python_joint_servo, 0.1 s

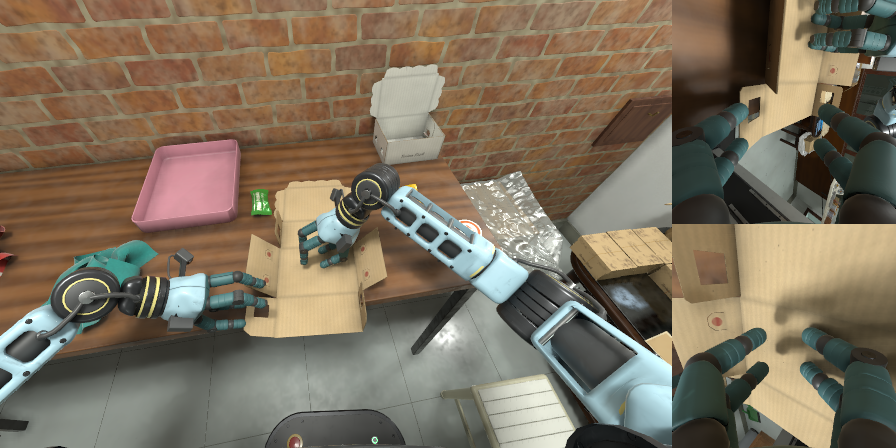R joints 43 19 -52 91 -113 82 -44, 454 35 27, -6 52 -85, 10 -85 -52, 30, tips 19 -23 131, 19 24 131, -19 24 131, -19 -23 131. L joints -27 58 5 134 -87 58 -55, 331 148 65, 16 -78 -61, 12 -60 79, 61, tips 19 38 131, 19 -40 131, -19 -43 130, -19 38 131. Torso joints 633. Base. Head -2 52. Camera 125 0 547, 62 -2 -78, -3 -100 0
right.servo_j([0.750, 0.326, -0.909, 1.596, -1.974, 1.425, -0.766])
right.gripper.move(0.030)
right.move_thumb(0.019, -0.023, 0.131)
right.move_index(0.019, 0.024, 0.131)
right.move_middle(-0.019, 0.024, 0.131)
right.move_ring(-0.019, -0.023, 0.131)
left.servo_j([-0.467, 1.009, 0.085, 2.345, -1.519, 1.009, -0.963])
left.gripper.move(0.061)
left.move_thumb(0.019, 0.038, 0.131)
left.move_index(0.019, -0.040, 0.131)
left.move_middle(-0.019, -0.043, 0.130)
left.move_ring(-0.019, 0.038, 0.131)
torso.move(0.633)
base.move(0.000, 0.000, 0.000)
head.move(-0.034, 0.901)

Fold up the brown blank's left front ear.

right.servo_j([0.738, 0.327, -0.911, 1.586, -1.977, 1.409, -0.777])
right.gripper.move(0.041)
right.move_index(0.019, 0.035, 0.133)
right.move_middle(-0.019, 0.036, 0.133)
left.servo_j([-0.367, 1.025, 0.011, 2.395, -1.558, 0.999, -0.843])
left.move_middle(-0.019, -0.033, 0.130)
